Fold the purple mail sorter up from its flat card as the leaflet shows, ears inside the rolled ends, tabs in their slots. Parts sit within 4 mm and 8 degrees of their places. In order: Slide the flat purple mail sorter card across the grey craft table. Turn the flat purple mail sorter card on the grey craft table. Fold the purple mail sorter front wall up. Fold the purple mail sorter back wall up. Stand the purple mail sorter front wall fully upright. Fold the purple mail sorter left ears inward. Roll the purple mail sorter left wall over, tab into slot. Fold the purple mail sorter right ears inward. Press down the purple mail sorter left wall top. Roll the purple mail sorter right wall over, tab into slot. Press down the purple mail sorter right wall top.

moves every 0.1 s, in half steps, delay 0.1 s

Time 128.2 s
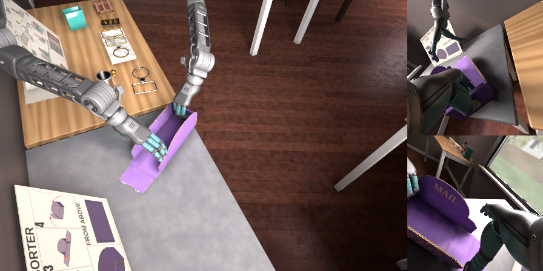C555 R462688368504600498590496457096t515464606i522629607m504630608r487631605e355625410 L492704423500600501554499584003t516459622i520441625m504441623r488441620e497623524

hold
hold
Lt502474487i500517493r500502500
R499498502
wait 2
Lr500503499
hold
R503512497500496500500t500505505i499496504m500495504r500495505
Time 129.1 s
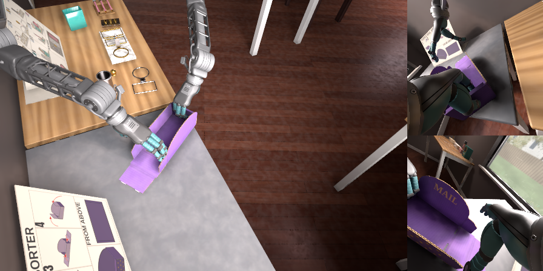C555 R462687368504600498590496457096t515464606i522629607m504630608r487631605e355625410 L492704423500600501554499584003t516459622i520441625m504441623r487442620e497623524

R511528494500492500500
R516540493501490498500m500496504r500494505
R512544496t500502503i500495504m500496504r500495504
R505546498t500502502i500495504m500496504
R502544501t500503502
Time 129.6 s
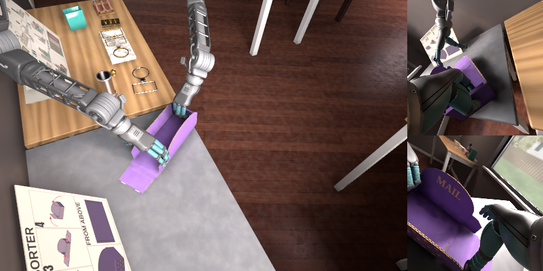C555 R465698367505600499592495462096t515469612i521622613m504623615r487623612e359625407 L492704423500600501554499584003t516459622i520441625m504441623r487442620e497623524

R500534500t500503502
Rt500503502i500498501m500498501
R500504500t500505503i500496502m500497501r500494504
Rt500502501i500498501m500498500
Rt499499499i500502499m500501499r500501499
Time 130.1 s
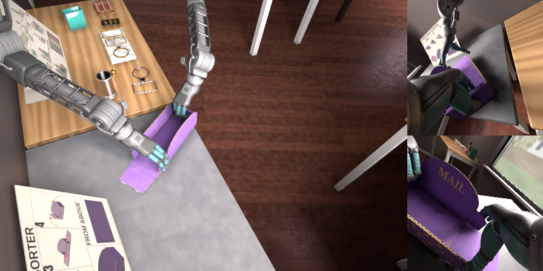C555 R465702367505600499592495462096t516474615i521618616m504619616r487618615e361626407 L492704423500600501554499584003t516459622i520441625m504441623r487442620e497623524

hold
Rm500490508r500488506
R503498499m500489508r500488508
Rm500488508r500488507
R503500499m500487503r500489502
